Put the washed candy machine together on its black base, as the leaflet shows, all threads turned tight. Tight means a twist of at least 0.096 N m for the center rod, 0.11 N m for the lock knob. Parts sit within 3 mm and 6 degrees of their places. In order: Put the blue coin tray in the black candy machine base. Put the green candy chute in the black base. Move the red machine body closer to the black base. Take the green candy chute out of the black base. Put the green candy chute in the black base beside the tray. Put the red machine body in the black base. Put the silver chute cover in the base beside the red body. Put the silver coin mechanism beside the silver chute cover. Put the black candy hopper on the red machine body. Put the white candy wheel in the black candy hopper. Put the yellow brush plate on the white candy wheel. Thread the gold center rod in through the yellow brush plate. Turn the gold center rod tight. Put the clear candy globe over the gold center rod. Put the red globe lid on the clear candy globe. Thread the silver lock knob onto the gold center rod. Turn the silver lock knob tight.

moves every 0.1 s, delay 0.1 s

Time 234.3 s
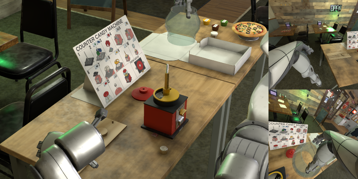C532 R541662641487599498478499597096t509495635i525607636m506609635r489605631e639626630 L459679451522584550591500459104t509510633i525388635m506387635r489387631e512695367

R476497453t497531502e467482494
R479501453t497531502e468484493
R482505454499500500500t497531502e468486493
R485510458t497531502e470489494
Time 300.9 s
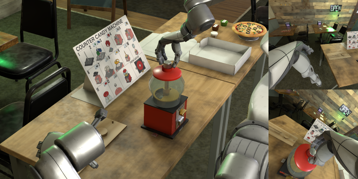C532 R529702610496600499418497557035t514525634i525576635m507576635r488577631e629630634 L459679451522584550591500459104t509510633i525388635m506387635r489387631e512695367

Rt500501500m500499500r500498500
Rt501505500i500496500m500495500r500495500
Rr500495500
Rt501505500m500495500r500495500
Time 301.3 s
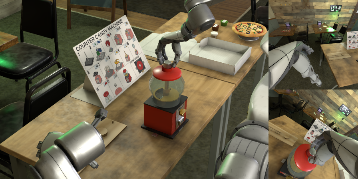C532 R529702610495600499418497557028t515529634i525573635m507573635r488573631e629630634 L459679451522584550591500459104t509510633i525388635m506387635r489387631e512695367

Rt501504500i500496500m500495500r500495500
Rt500501500m500495500r500495500
Rt500499500i500496500m500499500r500495500
Rt501509498i499497499m500498499r500497500
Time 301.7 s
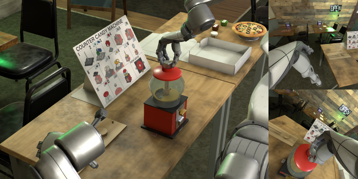C532 R529702610495600499418496557024t515530634i525571635m507569636r489568631e629630634 L459679451522584550591500459104t509510633i525388635m506387635r489387631e512695367

Rt502520494i499492497m499495497
Rt503530489i498487495m499492496
R501499500500501500500t503527490
R501498500500508500500t502526490i498486495m500492497
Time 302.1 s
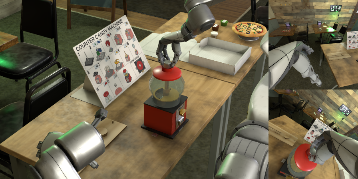C532 R530703610495600499418497557020t516533634i525570635m506569635r489565631e629630634 L459679451522584550591500459104t509510633i525388635m506387635r489387631e512695367

R501498500499518500500t502526491e481489494
R501499500499534500500t502526491i499485496
R500499500500547500500t502525491
R500499500501554499500t502525491e436482481
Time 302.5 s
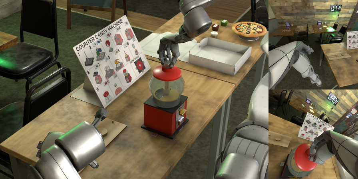C532 R530703610495600499444498583020t516533634i525570635m506569635r489565631e621626632 L459679451522584550591500459104t509510633i525388635m506387635r489387631e512695367

R500499500501556499500t502526490
R500499500501557499500t502526490
R501499501500557499500t502526490e448501483
R501499501500556499500t502526490e457500482
